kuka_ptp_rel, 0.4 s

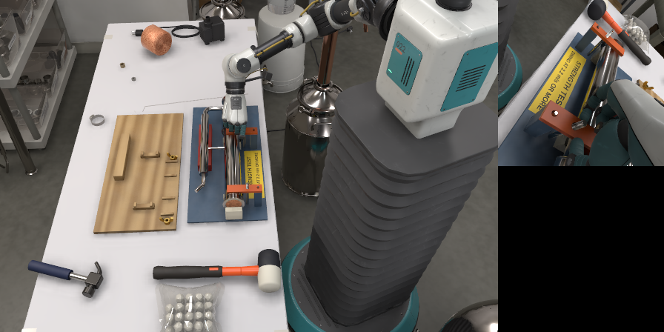R joints -18 53 99 86 -63 -74, 291 -389 818, 0 -2 -100, 36 93 -2, 12, tips 17 27 108, 19 62 109, 7 45 62, -10 43 56, -22 42 51. Torso joints 442. Base. Camera 678 594 1870, -26 -60 -76, -92 39 0

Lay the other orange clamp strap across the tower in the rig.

GRIP(21.0)
SET_thumb({thumb_x -0.1, thumb_y -17.6, thumb_z 5.8})
SET_index({index_x -2.3, index_y 23.3, index_z 8.1})
SET_middle({middle_x 0.0, middle_y 0.3, middle_z 0.9})
